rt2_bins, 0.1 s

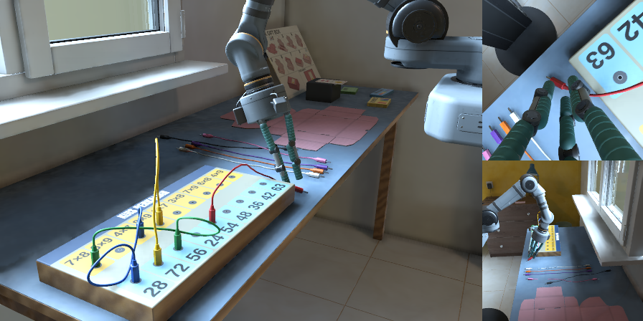R 420 145 39, -39 4 -92, 2 100 4, 24. Camera 58 1030 430, 45 -82 -35, -88 -48 0

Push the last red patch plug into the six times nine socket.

0 127 128 126 128 128 128 206
